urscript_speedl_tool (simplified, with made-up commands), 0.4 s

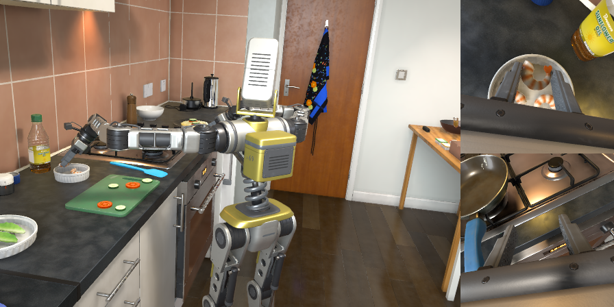R -73 467 2016, -75 56 36, 44 0 90, 60. L -648 548 1569, -61 77 -20, -32 0 95, 43. Base. Camera 618, 2 29 96, 100 -6 0

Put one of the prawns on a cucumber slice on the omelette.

right: speedl(in_tool([0.000, 0.000, 0.000, 0.00, 0.00, 0.00]), a=5)
right: rq_move(115)
left: speedl(in_tool([-0.006, 0.006, -0.010, -0.03, 0.01, 0.03]), a=5)
left: rq_move(158)
set_base([0.000, 0.000, 0.000])
